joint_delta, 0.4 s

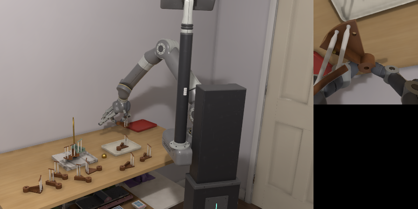R joints -24 40 9 97 -46 27 -39, 675 312 142, 43 7 -90, -10 99 3, 18, tips 0 -23 175, 30 125 156, 0 18 176, -30 95 176. Torso joints 793. Base. Camera -1366 643 873, 92 -26 -29, -26 -96 4

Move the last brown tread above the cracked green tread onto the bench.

R514593443424506488560485t500520492i500500500m500469484r500501500
